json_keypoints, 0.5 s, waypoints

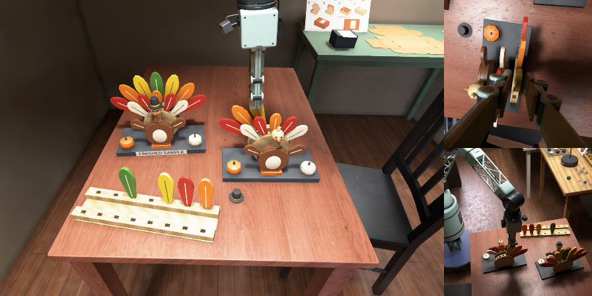R 514 -663 230, -9 0 -100, 2 -100 0, 24. Base. Camera 608 4 616, 0 -76 -65, -100 -1 2
{"arm": {"points": [524.6, -663.6, 349.8, 513.3, -641.7, 230.3, 514.3, -685.3, 230.2]}, "base": [0.0, 0.0, 0.000]}

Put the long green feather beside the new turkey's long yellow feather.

{"arm": {"points": [556.8, -650.5, 388.7, 547.9, -629.4, 268.9, 548.5, -673.1, 269.1]}, "base": [-0.1, 0.0, 0.000]}
